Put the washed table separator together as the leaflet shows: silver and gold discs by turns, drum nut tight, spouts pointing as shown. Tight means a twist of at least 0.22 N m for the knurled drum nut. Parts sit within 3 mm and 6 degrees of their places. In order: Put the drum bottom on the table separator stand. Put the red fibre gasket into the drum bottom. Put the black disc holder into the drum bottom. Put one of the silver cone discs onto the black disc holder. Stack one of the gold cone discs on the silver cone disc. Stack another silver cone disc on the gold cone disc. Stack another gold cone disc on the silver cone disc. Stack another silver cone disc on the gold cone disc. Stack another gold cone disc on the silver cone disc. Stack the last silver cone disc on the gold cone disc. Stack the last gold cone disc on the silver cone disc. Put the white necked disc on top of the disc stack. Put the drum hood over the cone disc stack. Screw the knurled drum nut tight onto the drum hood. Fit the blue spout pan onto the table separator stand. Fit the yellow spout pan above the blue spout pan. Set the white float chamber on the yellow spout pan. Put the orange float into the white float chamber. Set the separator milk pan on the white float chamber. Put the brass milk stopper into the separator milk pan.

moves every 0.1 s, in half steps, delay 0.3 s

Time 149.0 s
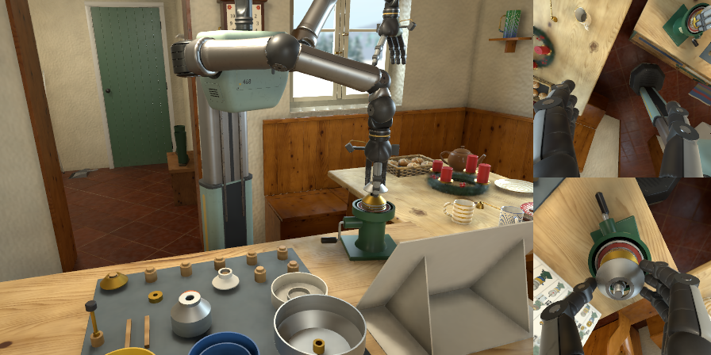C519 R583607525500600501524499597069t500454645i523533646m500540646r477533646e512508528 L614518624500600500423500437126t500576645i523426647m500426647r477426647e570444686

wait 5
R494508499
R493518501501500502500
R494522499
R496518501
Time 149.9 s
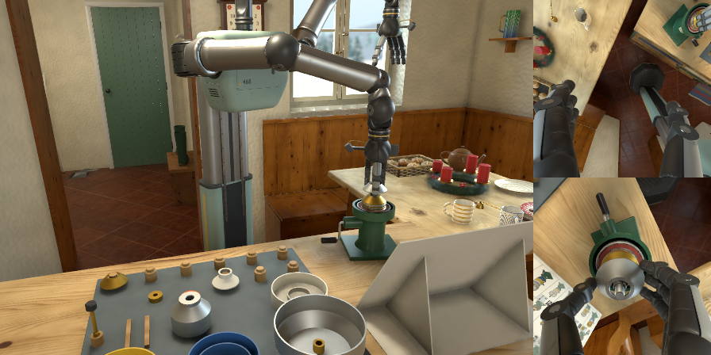C519 R583607525500600501524499597069t500454645i523533646m500540646r477533646e512508527 L614518624500600500423500437126t500576645i523426647m500426647r477426647e570444686

R496520501
R496520501
R496514501
R496508501
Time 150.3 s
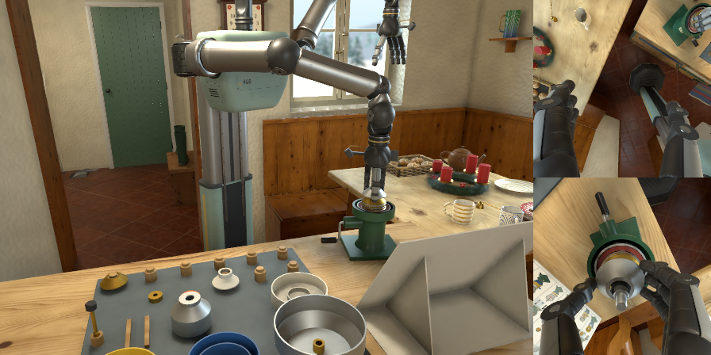C519 R582612525499600502524498597069t500454645i523533646m500540646r477533646e513511528 L614518624500600500423500437126t500576645i523426647m500426647r477426647e570444686

hold
hold
hold
R496496501t500502500i500499500m500499500r500499500
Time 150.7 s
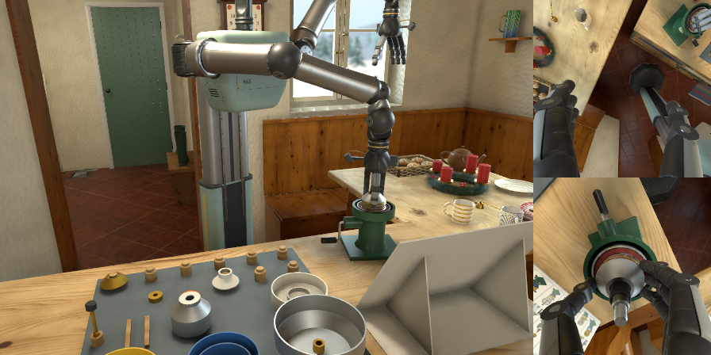C519 R582615525499600502524498597069t500454645i523533646m500540646r477533646e513514529 L614518624500600500423500437126t500576645i523426647m500426647r477426647e570444686

Rt500501500i500499500m500499500r500500501
Rt500499500i500501500m500501500r500501500
R496494501
R494476499t500499500i500501500m500502500r500501499
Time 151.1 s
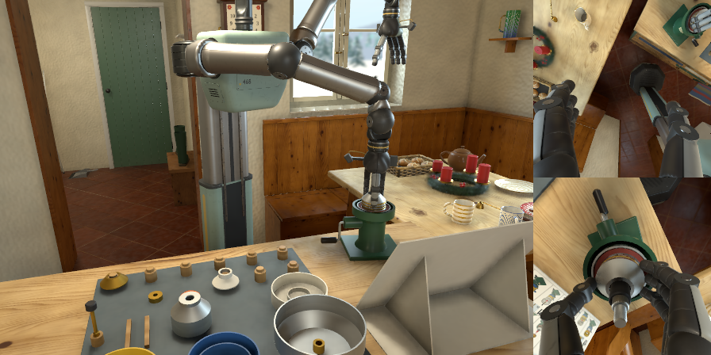C519 R582615525499600502524498597069t500454645i523533647m500540646r477533647e513514529 L614518624500600500423500437126t500576645i523426647m500426647r477426647e570444686

R487456500t500498500i500502500m500502500r500502500
R459444499t500494500i500506500m500505500r500505500
R426442496t500492500i500512500m500507500r500511500
R404460493t500495500i500513500r500513500
